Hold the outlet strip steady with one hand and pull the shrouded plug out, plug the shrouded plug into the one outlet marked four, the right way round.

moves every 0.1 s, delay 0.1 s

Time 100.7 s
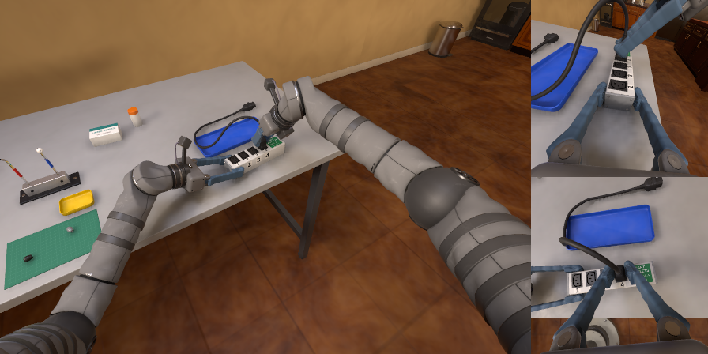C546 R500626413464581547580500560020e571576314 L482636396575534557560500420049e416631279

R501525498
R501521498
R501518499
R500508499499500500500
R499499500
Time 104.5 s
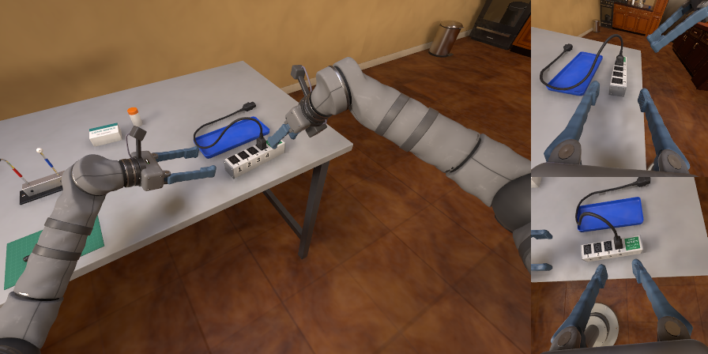C546 R515608393465581547580500560050e600571308 L464619382575534557560501420078e399626268

done
